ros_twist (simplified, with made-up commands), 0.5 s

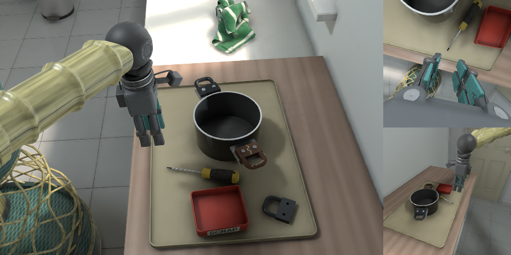R 634 -77 147, 6 1 -100, 18 -98 0, 38. Camera 845 -688 836, -13 67 -73, 99 14 -5

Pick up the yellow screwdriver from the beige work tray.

twist: {linear: {x: 0.198, y: -0.012, z: -0.059}, angular: {x: 0.00, y: 0.10, z: -0.48}}
gripper: {position: 0.039}
